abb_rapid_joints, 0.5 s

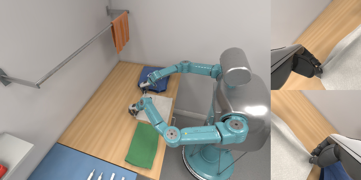R joints 90 27 -77 77 49 -67 49, 692 -139 818, -1 0 -100, 100 7 -1, 0, tips 16 36 125, 22 51 126, 4 48 124. L joints 91 22 -78 73 49 -67 49, 697 112 819, -1 0 -100, -100 9 1, 1, tips 15 -35 125, 21 -51 126, 1 -50 125. Torso joints 177. Base. Camera 420 728 1730, 27 -67 -69, -94 -33 -6
T_ROB_R: MoveAbsJ [89.9,26.6,-77.4,76.7,49.0,-67.1,49.0], vmax, fine, tool0;
T_ROB_R: g_MoveTo 0.0;
T_ROB_R: Set_thumb [15.8,36.1,124.8];
T_ROB_R: Set_index [21.9,50.9,125.8];
T_ROB_R: Set_middle [3.6,47.9,124.2];
T_ROB_L: MoveAbsJ [90.6,22.2,-77.9,72.9,49.0,-66.8,49.1], vmax, fine, tool0;
T_ROB_L: g_MoveTo 0.6;
T_ROB_L: Set_thumb [14.7,-35.2,125.1];
T_ROB_L: Set_index [21.2,-51.3,126.0];
T_ROB_L: Set_middle [1.5,-50.2,125.1];
Set_torso [177.4];
Set_base [0.0,0.0,0.0];

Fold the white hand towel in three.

T_ROB_R: MoveAbsJ [91.4,30.0,-76.1,85.3,48.2,-71.0,51.7], vmax, fine, tool0;
T_ROB_R: Set_thumb [20.4,76.1,103.1];
T_ROB_R: Set_index [17.5,23.9,110.8];
T_ROB_R: Set_middle [5.0,38.2,117.8];
T_ROB_L: MoveAbsJ [92.5,25.9,-77.2,81.8,48.6,-70.6,52.2], vmax, fine, tool0;
T_ROB_L: g_MoveTo 0.0;
T_ROB_L: Set_thumb [19.8,-75.8,103.2];
T_ROB_L: Set_index [18.2,-23.8,110.6];
T_ROB_L: Set_middle [5.0,-37.7,117.2];
Set_base [-0.1,0.0,0.0];
